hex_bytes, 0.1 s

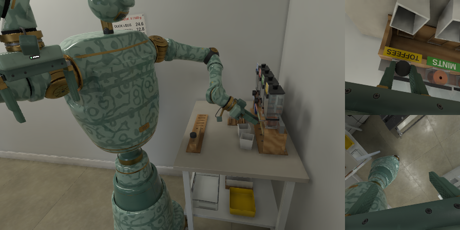R -290 154 410, 0 100 0, -61 0 -79, 110. L 327 470 811, 79 58 -20, 24 1 97, 29. Base. Camera 610, -5 45 89, 99 10 0

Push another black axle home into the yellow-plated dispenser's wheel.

8008008008008008000007ED7FC82B800800800D25800800800
